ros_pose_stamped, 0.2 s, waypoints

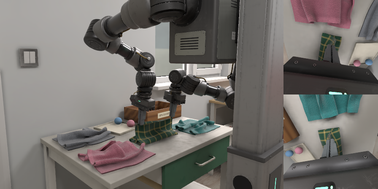R 393 -151 110, 15 0 -99, -99 -3 -15, 2. L 392 72 110, 15 0 -99, 99 3 15, 2. Base. Camera -420 796 410, 74 -66 -15, -67 -74 0
right_pose: {position: {x: 0.3931, y: -0.1514, z: 0.1105}, orientation: {x: -0.715, y: 0.695, z: -0.056, w: 0.054}}
right_gripper: {position: 0.0017}
left_pose: {position: {x: 0.3915, y: 0.0716, z: 0.1102}, orientation: {x: 0.696, y: 0.714, z: 0.054, w: 0.055}}
left_gripper: {position: 0.0021}
base: {forward: 0.0000, left: 0.0000, turn_left: 0.000}

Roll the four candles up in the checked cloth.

right_pose: {position: {x: 0.3084, y: -0.1559, z: 0.1005}, orientation: {x: -0.715, y: 0.694, z: -0.058, w: 0.060}}
right_gripper: {position: 0.0000}
left_pose: {position: {x: 0.3068, y: 0.0671, z: 0.1002}, orientation: {x: 0.696, y: 0.714, z: 0.059, w: 0.057}}
left_gripper: {position: 0.0047}
